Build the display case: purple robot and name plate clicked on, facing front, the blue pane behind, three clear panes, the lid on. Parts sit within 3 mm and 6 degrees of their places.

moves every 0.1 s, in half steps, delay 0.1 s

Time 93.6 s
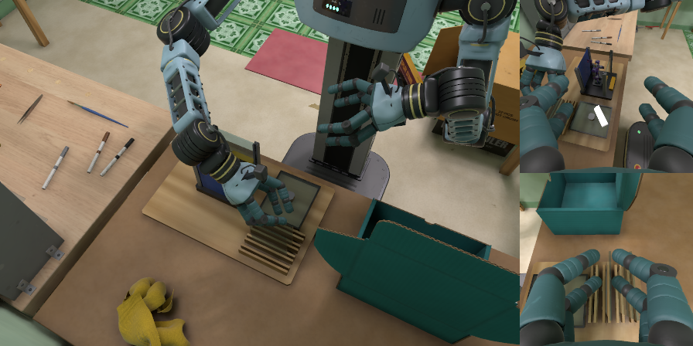C557 R500680343568564464453500412013t518485631i519514631m481514631r481486631e450643438 L527645377415547524527500596083t519550631i519450631m481450631r481550631e609679397

hold
Rt500506500i500495500m500495500
Rt500506500i500495500m500495500r500505500
Rt500505500i500495500m500495500r500505500
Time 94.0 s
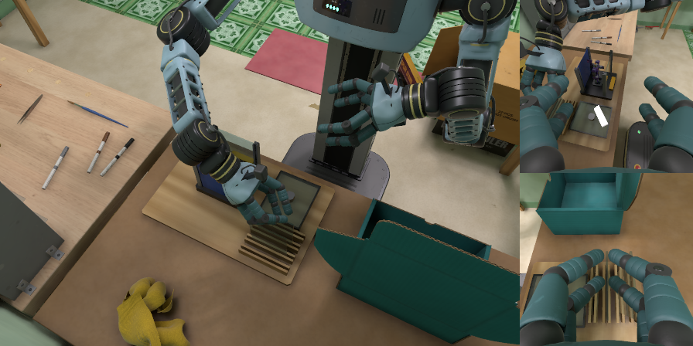C557 R500680343568564464453500412003t518491631i519510631m481510631r481491631e450643438 L527645377415547524527500596083t519550631i519450631m481450631r481550631e609679397

Rt500504500i500495500m500495500r500505500
Rt500503498i500495497m500494497r500505497
Rt500503498i500494497r500506497
Rt500502498i500496497m500495497r500504497
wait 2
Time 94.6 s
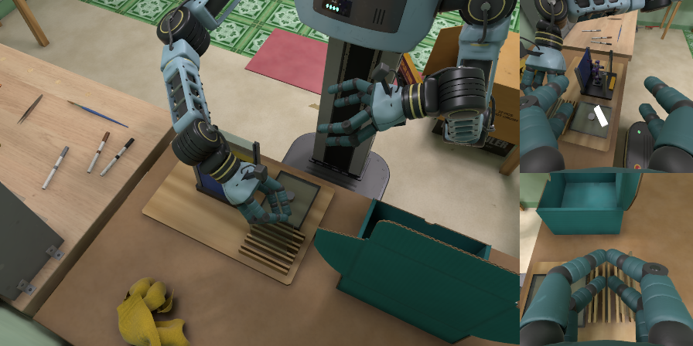C557 R500680343568564464453500412000t518494631i519507631m481508631r481492631e450643438 L527645377415547524527500596083t519550631i519450631m481450631r481550631e609679397

hold
R500484503
R500468503
R501436502
R501412502
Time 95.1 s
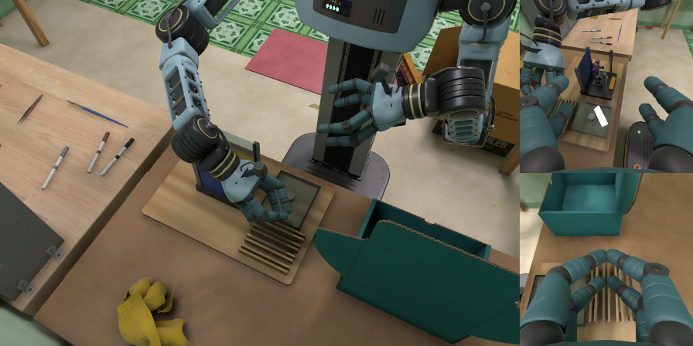C557 R500677343568564464453500412000t518494631i519507630m481508631r481492631e450643438 L527645377415547524527500596083t519550631i519450631m481450631r481550631e609679397

R501388502
R500378503500502500500e486444491
R495376510500506500500e482442497
R489382515500512500500
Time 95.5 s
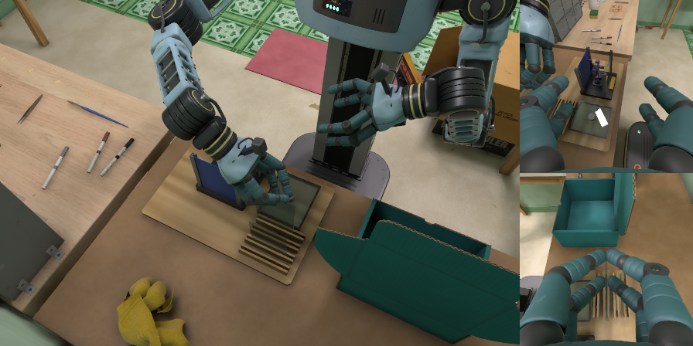C557 R500658343567564463453500412000t518494631i519507630m481508631r481492631e447635437 L527645377415547524527500596083t519550631i519450631m481450631r481550631e609678397

R484400522500518500500
R480420526500524500500
R475448530500528500500
R475468532500532500500
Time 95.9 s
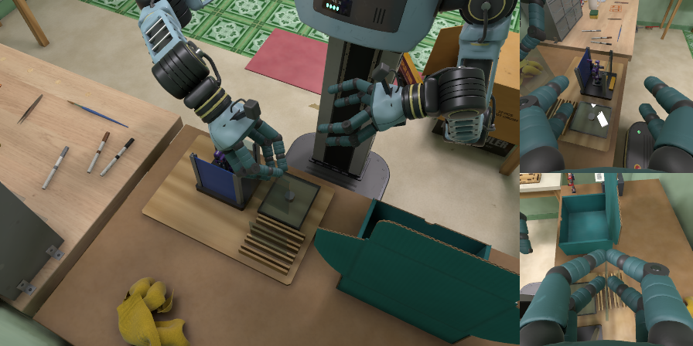C557 R496641346562565456443500418000t518494631i519507630m481508631r481492631e443627440 L527645377415547524527500596083t519550631i519450631m481450631r481550631e609678397

R475486538499538498500
R476494540499544498500
R477498544499548498500
R479498545502550499500
